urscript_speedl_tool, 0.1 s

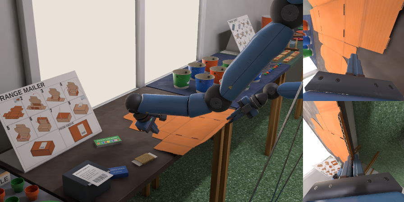R 368 704 1532, -76 65 6, 58 71 -39, 8. L 20 698 1401, 36 77 52, -46 63 -62, 0. Base. Camera 1513, 0 37 93, 100 -1 0

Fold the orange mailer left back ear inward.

speedl(in_tool([0.000, 0.041, -0.002, 0.00, 0.00, 0.00]), a=5) # right
rq_move(255) # right
speedl(in_tool([-0.009, 0.057, 0.077, 0.04, 0.00, -0.03]), a=5) # left
rq_move(255) # left
set_base([0.000, 0.000, 0.00])
